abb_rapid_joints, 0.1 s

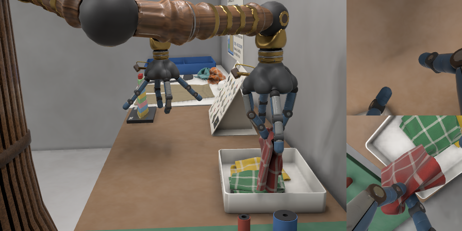R joints 39 70 -88 80 69 -89 40, 777 -240 211, 0 0 -100, 100 0 0, 1, tips 0 -9 180, 116 0 177, 0 12 182, -116 0 177. L joints 67 69 -112 130 60 -87 -2, 470 234 174, 0 0 -100, -34 94 0, 70, tips 0 45 179, 144 0 159, 0 -45 179, -146 0 158. Torso joints 494. Base. Camera 589 -1220 522, -6 97 -26, 100 5 -4
T_ROB_R: MoveAbsJ [39.5,69.9,-87.5,79.9,69.5,-88.6,40.0], vmax, fine, tool0;
T_ROB_R: g_MoveTo 0.8;
T_ROB_R: Set_thumb [0.0,-8.8,180.2];
T_ROB_R: Set_index [115.9,0.1,176.6];
T_ROB_R: Set_middle [0.4,11.6,182.4];
T_ROB_R: Set_ring [-115.5,-0.2,176.9];
T_ROB_L: MoveAbsJ [66.6,69.1,-112.5,129.9,59.6,-87.2,-1.6], vmax, fine, tool0;
T_ROB_L: g_MoveTo 70.4;
T_ROB_L: Set_thumb [0.0,44.9,178.8];
T_ROB_L: Set_index [143.9,0.1,159.5];
T_ROB_L: Set_middle [-0.1,-45.1,178.9];
T_ROB_L: Set_ring [-146.0,-0.1,157.6];
Set_torso [494.4];
Set_base [0.0,0.0,0.0];

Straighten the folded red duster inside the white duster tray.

T_ROB_R: g_MoveTo 0.0;
T_ROB_R: Set_thumb [0.0,18.8,161.2];
T_ROB_R: Set_index [116.1,0.1,176.3];
T_ROB_R: Set_middle [0.1,-31.1,150.3];
T_ROB_R: Set_ring [-115.2,-0.2,177.5];
T_ROB_L: g_MoveTo 70.5;
T_ROB_L: Set_thumb [0.0,45.0,178.8];
T_ROB_L: Set_index [146.5,0.1,157.0];
T_ROB_L: Set_middle [0.3,-44.3,179.2];
T_ROB_L: Set_ring [-145.2,-0.1,157.5];
Set_base [0.0,-0.1,0.0];
